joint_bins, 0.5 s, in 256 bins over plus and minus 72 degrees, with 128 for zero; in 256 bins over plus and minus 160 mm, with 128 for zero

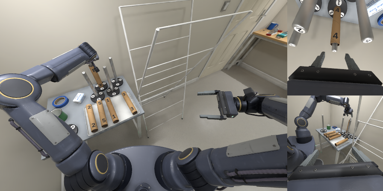R joints 53 1 3 110 42 99 36, 307 -287 1020, 23 91 -33, 97 -19 17, 110. L joints 21 34 37 73 94 -57 -113, 681 369 1028, 64 44 -63, -56 83 1, 66. Torso joints 411. Camera 48 -2 1419, 62 -1 -78, -2 -100 0

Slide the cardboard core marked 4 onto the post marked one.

128 128 128 128 128 128 128 255 127 115 131 142 133 122 133 154 128
